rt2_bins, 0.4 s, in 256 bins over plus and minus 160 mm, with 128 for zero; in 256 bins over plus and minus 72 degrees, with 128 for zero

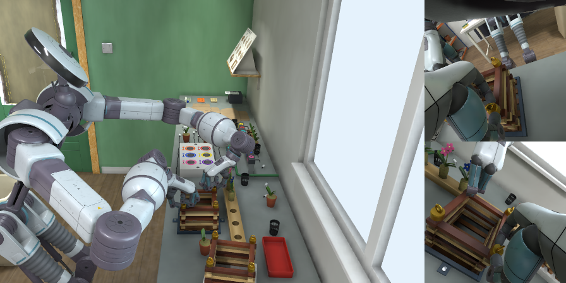R 567 -72 117, 0 1 -100, 100 4 0, 7, tips 23 39 133, 27 77 135, 9 55 79. L 696 59 117, 0 -2 -100, 93 37 -1, 7, tips 25 -38 133, 27 -77 135, 9 -56 79. Base. Camera 602 -1278 976, 5 91 -42, 100 -4 3

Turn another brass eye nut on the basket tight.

0 127 128 129 128 127 103 255 128 128 128 128 128 128 128 128 128 127 128 128 128 128 105 255 128 129 129 128 127 128 128 128 128 128 128 128
